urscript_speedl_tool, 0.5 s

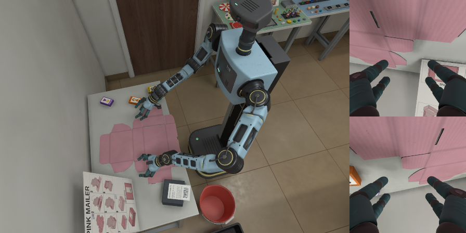R -242 1138 733, -67 70 -23, 15 -17 -97, 72, tips 19 -44 131, 19 44 131, -19 44 131, -19 -44 131. L -188 1138 374, -71 70 1, 15 17 -97, 72, tips 19 44 131, 19 -44 131, -19 -44 131, -19 44 131. Base. Camera 2016, -1 85 53, 100 1 0

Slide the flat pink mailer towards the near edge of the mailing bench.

speedl(in_tool([0.048, -0.015, 0.064, 0.01, -0.01, -0.01]), a=5) # right
rq_move(90) # right
set_thumb([0.000, 0.000, 0.000]) # right
set_index([0.000, 0.000, 0.000]) # right
set_middle([0.000, 0.000, 0.000]) # right
set_ring([0.000, 0.000, 0.000]) # right
speedl(in_tool([0.050, 0.014, 0.064, 0.00, 0.00, 0.00]), a=5) # left
rq_move(92) # left
set_thumb([0.000, 0.000, 0.000]) # left
set_index([0.000, 0.000, 0.000]) # left
set_middle([0.000, 0.000, 0.000]) # left
set_ring([0.000, 0.000, 0.000]) # left
set_base([0.000, 0.000, 0.000])
